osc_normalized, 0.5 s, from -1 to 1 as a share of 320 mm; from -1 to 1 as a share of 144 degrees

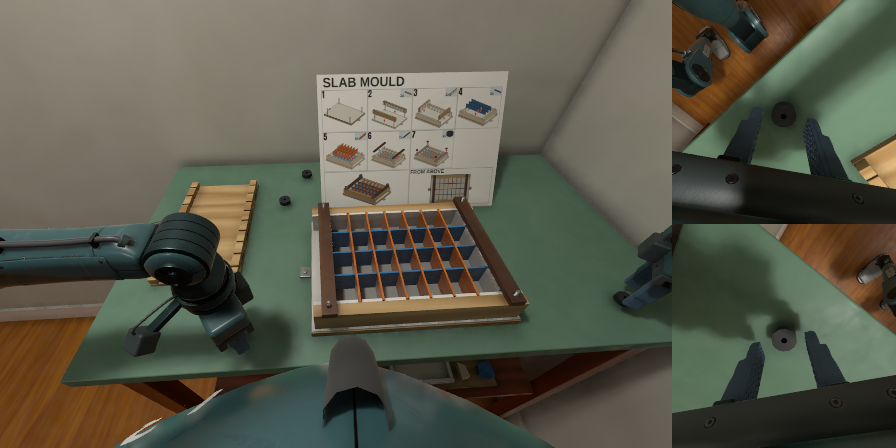R 397 -509 37, 0 0 -100, -81 59 0, 44. L 290 174 36, 0 1 -100, 74 67 0, 44. Base. Head 3 46. Camera 110 4 477, 70 3 -72, 5 -100 0

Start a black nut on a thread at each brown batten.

[-0.002, 0.000, -0.057, 0.000, 0.001, 0.004, 0.20, -0.002, 0.000, -0.056, 0.000, 0.000, 0.000, 0.20, 0.000, 0.000, 0.000, 0.000, 0.000]
